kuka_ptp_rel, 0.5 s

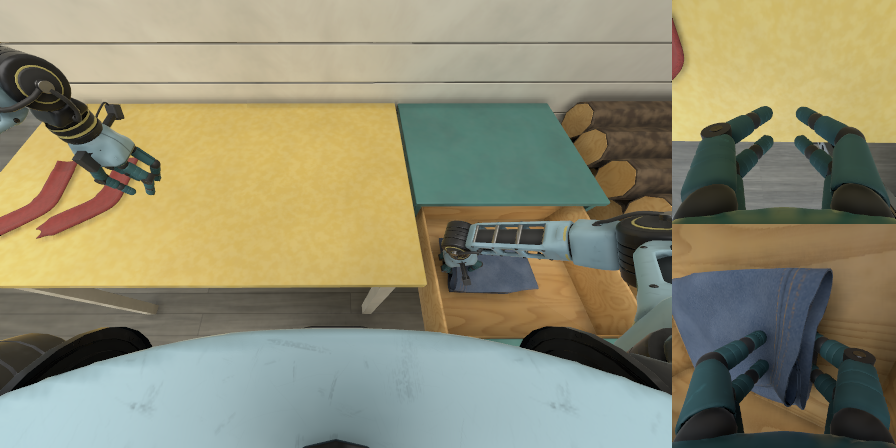R joints 62 52 -119 90 -133 63 155, 361 -391 670, 0 -43 -90, -1 90 -43, 36, tips 19 -26 131, 19 27 131, -19 26 131, -19 -26 131. L joints 112 80 -114 104 -87 87 -67, 435 412 990, 0 0 -100, 0 -100 0, 23, tips 18 20 131, 19 -20 131, -19 -20 131, -19 20 131. Torso joints 721. Base. Head 0 62. Camera 117 1 1402, 47 0 -88, 0 -100 0

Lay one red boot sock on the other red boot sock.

R: PTP_REL {A1 0.22, A2 1.54, A3 0.66, A4 1.07, A5 1.42, A6 -2.33, A7 -1.72}
R: GRIP(48.3)
R: SET_thumb({thumb_x -0.1, thumb_y -7.1, thumb_z 0.0})
R: SET_index({index_x 0.0, index_y 6.1, index_z 0.0})
R: SET_middle({middle_x 0.0, middle_y 7.3, middle_z 0.0})
R: SET_ring({ring_x 0.0, ring_y -7.2, ring_z 0.0})
